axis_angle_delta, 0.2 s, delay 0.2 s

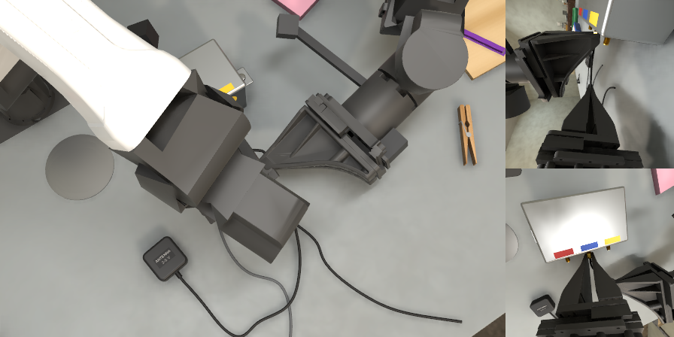R 231 -142 48, -22 28 -93, 1 96 29, 7. L 296 -104 47, 16 -95 -27, 2 27 -96, 0. Camera 459 -214 647, -26 14 -96, 54 84 -2

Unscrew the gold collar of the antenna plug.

right position: 0.0 -0.2 -0.1; rotation: 1.00 0.00 0.00 24.4; gripper: 0.4
left position: 0.0 0.0 0.0; rotation: -0.36 -0.47 -0.81 0.1; gripper: 0.0
